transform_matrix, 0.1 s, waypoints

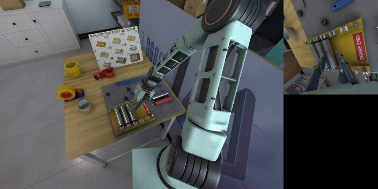R 376 160 76, -14 43 -89, 25 -85 -45, 40. Camera -6 131 735, 59 -3 -80, -6 -100 0
matrix: 0.958 0.252 -0.139 0.376 0.288 -0.855 0.432 0.160 -0.010 -0.454 -0.891 0.076; gripper: 0.040

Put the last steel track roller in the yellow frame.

matrix: 0.989 -0.140 -0.041 0.411 -0.116 -0.928 0.354 0.106 -0.088 -0.345 -0.934 0.089
